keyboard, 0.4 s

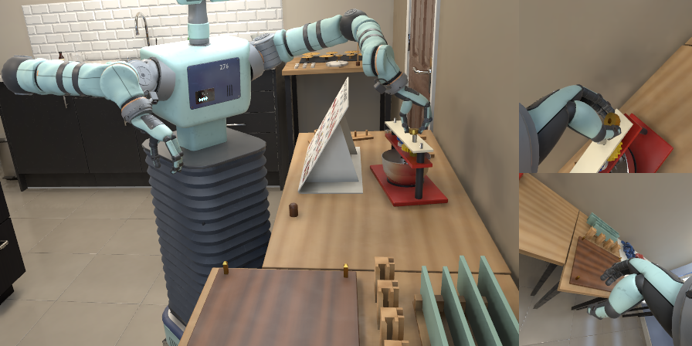R -225 353 981, 0 100 0, 76 0 -65, 46, tips 12 10 105, 20 68 106, 5 69 105. L 379 387 1230, -1 100 0, -98 -1 18, 19, tips 13 -19 105, 21 -50 105, 5 -52 106. Base. Camera 605, -3 36 93, 100 7 0

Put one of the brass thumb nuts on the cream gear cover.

L> d16 f6 w6 x15
